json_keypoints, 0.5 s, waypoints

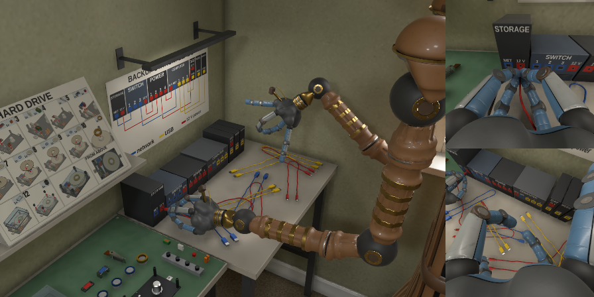R 663 -155 223, 66 35 -67, -9 -84 -53, 25, tips 0 -22 163, 144 0 159, 0 22 163, -146 0 158. L 788 269 59, 98 7 -20, 19 -70 69, 1, tips 0 11 179, 10 0 179, 0 -9 179, -10 1 179. Base. Camera -9 1240 1011, 45 -74 -49, -85 -52 0
{"right": {"points": [584.4, -196.4, 303.6, 665.3, -135.9, 235.1, 661.2, -173.7, 211.4], "thumb": [0.0, -22.2, 162.9], "index": [144.0, 0.1, 159.4], "middle": [0.0, 22.2, 162.8], "ring": [-145.8, 0.2, 157.8]}, "left": {"points": [670.8, 260.7, 82.1, 790.1, 262.1, 65.8, 786.2, 276.5, 51.6], "thumb": [0.0, 11.5, 178.6], "index": [9.8, -0.4, 179.3], "middle": [-0.5, -8.8, 178.8], "ring": [-10.4, 0.9, 178.8]}, "base": [0.0, 0.0, 0.000]}

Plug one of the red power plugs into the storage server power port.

{"right": {"points": [584.7, -196.2, 303.5, 665.5, -135.4, 235.2, 661.3, -173.8, 211.1], "index": [145.9, 0.1, 157.8], "middle": [0.0, 22.2, 162.9], "ring": [-146.5, 0.2, 156.6]}, "left": {"points": [677.4, 260.0, 82.0, 796.6, 261.6, 65.5, 792.9, 275.6, 51.7], "thumb": [0.0, -0.8, 171.4], "index": [-10.4, 0.5, 166.2], "middle": [-0.4, 10.4, 166.7], "ring": [8.8, -0.2, 166.7]}, "base": [0.2, 0.7, 0.000]}
